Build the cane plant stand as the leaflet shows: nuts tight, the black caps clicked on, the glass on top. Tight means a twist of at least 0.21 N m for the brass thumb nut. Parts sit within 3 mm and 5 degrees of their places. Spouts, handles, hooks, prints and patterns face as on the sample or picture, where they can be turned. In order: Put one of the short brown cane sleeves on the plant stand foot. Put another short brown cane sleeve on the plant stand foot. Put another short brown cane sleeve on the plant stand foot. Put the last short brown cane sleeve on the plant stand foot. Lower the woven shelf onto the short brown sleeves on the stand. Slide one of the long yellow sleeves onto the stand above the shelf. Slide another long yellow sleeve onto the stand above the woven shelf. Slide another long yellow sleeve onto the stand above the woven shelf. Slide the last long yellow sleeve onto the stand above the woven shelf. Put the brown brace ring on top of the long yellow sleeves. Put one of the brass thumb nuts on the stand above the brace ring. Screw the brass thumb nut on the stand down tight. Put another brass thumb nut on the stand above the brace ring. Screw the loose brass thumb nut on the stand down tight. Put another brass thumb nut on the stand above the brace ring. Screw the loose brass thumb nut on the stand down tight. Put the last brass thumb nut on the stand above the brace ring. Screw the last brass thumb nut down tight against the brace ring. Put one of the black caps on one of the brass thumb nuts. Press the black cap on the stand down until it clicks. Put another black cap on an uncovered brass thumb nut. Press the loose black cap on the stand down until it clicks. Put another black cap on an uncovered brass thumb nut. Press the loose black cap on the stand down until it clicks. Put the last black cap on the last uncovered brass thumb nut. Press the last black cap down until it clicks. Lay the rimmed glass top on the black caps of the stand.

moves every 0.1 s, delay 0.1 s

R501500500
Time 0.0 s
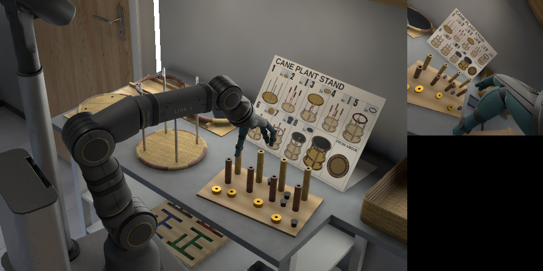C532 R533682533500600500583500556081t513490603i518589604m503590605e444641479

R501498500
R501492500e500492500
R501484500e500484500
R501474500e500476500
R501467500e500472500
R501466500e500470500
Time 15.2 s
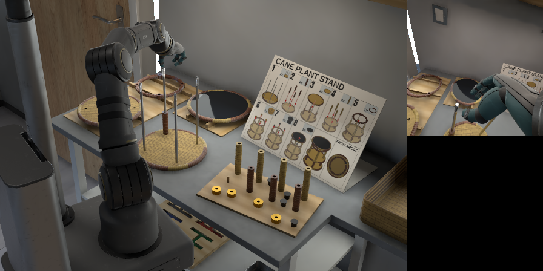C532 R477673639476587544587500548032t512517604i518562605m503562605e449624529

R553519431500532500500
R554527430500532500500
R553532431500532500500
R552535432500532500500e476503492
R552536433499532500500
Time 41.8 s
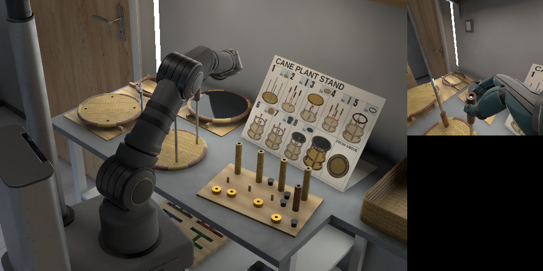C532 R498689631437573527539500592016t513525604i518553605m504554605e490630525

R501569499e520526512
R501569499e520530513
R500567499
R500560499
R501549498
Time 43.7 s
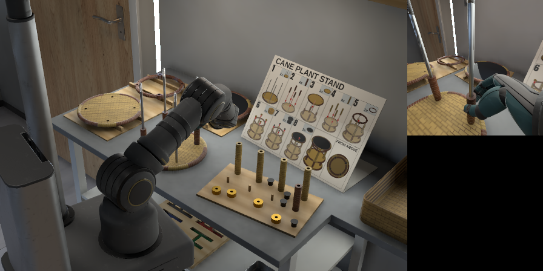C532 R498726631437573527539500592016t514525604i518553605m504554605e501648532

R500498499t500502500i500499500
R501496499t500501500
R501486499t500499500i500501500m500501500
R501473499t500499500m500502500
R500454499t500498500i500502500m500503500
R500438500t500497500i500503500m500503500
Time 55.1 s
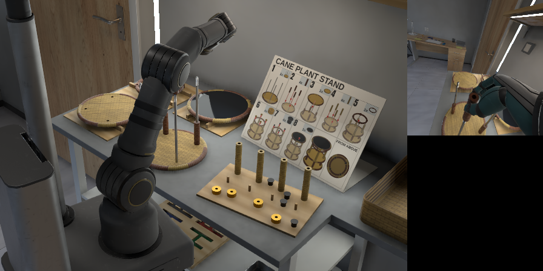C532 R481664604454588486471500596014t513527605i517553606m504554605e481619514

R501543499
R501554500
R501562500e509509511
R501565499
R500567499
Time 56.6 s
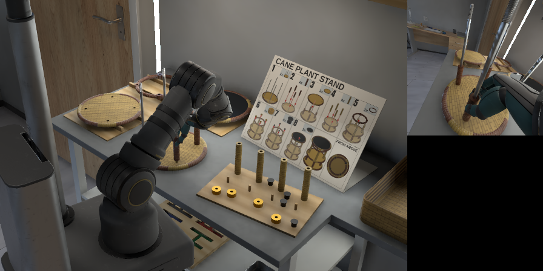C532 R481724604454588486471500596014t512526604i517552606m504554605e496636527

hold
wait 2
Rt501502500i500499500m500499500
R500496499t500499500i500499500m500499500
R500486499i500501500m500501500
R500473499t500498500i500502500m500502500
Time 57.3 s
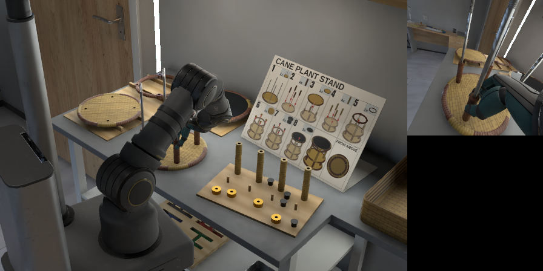C532 R481725604454588487471500596015t512525604i517552606m504554605e496636527

R501454499t500498500i500503500m500503500
R501439499t500497500i500504500m500503500
R501428499t500492500i500509500m500508500
R500422499t501492500m500506500
R500420499
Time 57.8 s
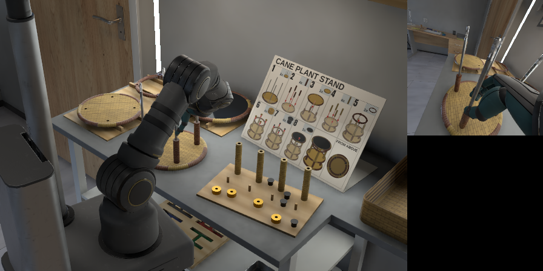C532 R481709604454588487471500596024t512521604i518558606m504559605e491629522

R500419499
R500420499
R500424499
R500437499
R501452499
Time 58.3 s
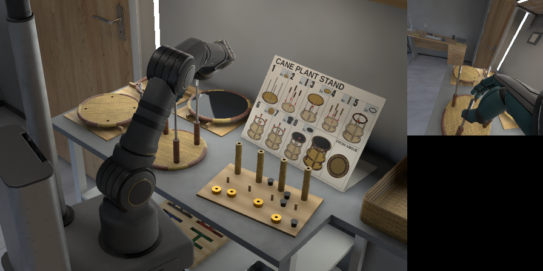C532 R481677604455588487471500596035t513516604i518563606m504563605e482620515

R501470499
hold
hold
hold
hold
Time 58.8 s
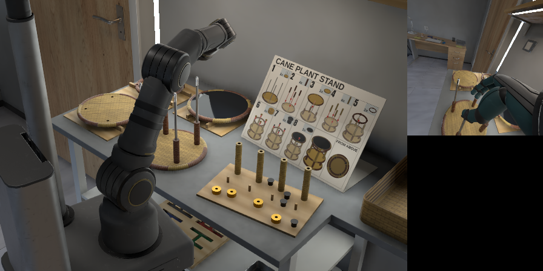C532 R481667604454588486471500596035t513516604i518563606m504563605e481619514

hold
B500502500
B501507502
B502515504
B503524506
B504532508
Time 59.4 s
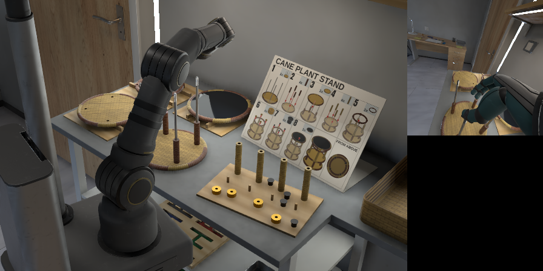C532 R479667607454588486470499596035t513516604i518563606m504563605e479619519

B505540510
B506547511
B507553513
B508559515
B508564516
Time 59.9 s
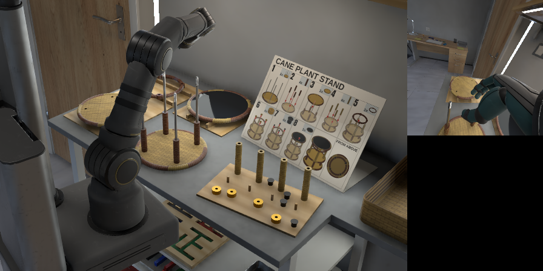C532 R464667628455588485467500594035t513516604i518563606m504563605e466619542

B508569517
B508572518
B509575518
B510576518
B510577519
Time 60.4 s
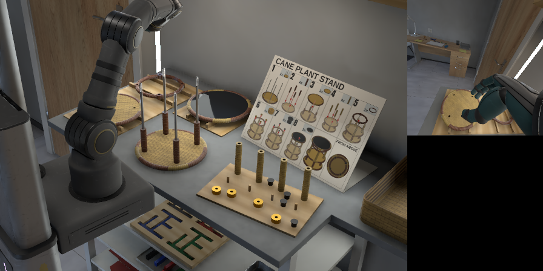C532 R441667657456588482462500592035t513516604i518563606m504563605e450619569

B509576519
B508574519
R500499499 B508572518
B509569517
B509565516
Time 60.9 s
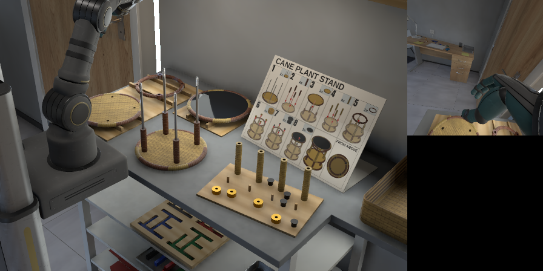C532 R411667690457588479456500590035t513516604i518563606m504563605e426619602

B508560515
B506554513
B505547511
B505540510
B505533509
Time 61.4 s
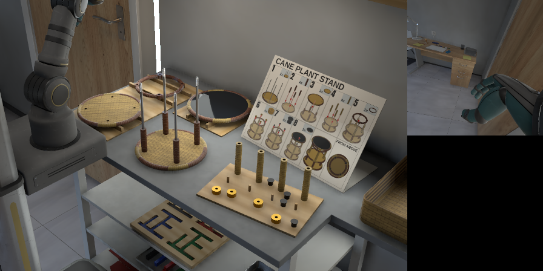C532 R387667715458588477451500587035t513516604i518563606m504563605e406619627

B504525506
B502516504
B501508502
hold
hold
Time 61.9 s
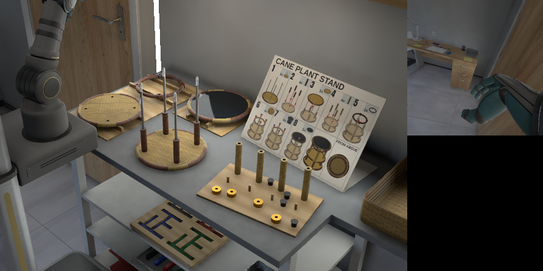C532 R377667724459588476449500586035t513516604i518563606m504563605e398619637

hold
hold
R503507496499498497500
R506517492497495493500
R510532486495490488500
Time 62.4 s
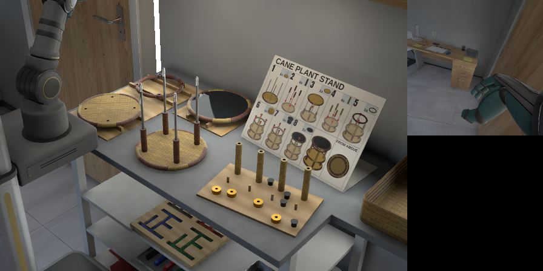C532 R377668724459588476449500586035t513516604i518563606m504563605e398619637

R513546480492486483500
R516560475491482477500
R518570470490480472500
R519576468491478469500
R520579467492477468500
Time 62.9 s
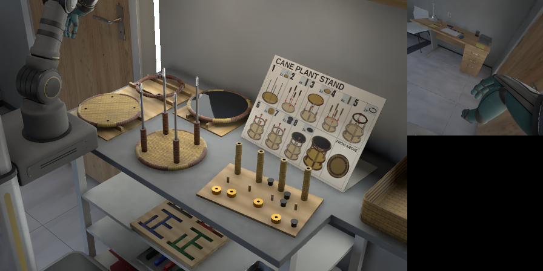C532 R383688715489592461437524574035t513516604i518563606m504563605e397621641

R519581467493476468500
R518580468494476468500
R515574472495479471500
R512565478497481474500
R508550484499486480500
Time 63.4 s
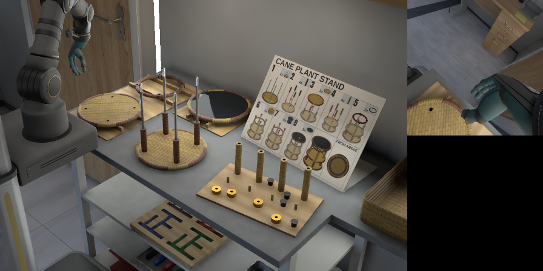C532 R391715704533584457434554552035t513516604i518563606m504563605e394623645

R506536489500489486500
R503521493500494492500
hold
R501504498500499498500
hold
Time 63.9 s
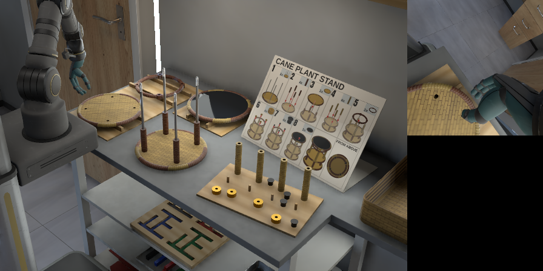C532 R394729700554575461439567543035t513516604i518563606m504563605e390626649

hold
hold
R501507499
R501514497
R501521496500499500500
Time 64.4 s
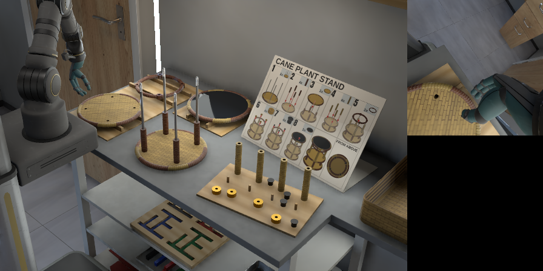C532 R394731699555574462439567542035t513516604i518563606m504563605e390626650

R501522495
R502520494
R504516494
R507510493
R510505493
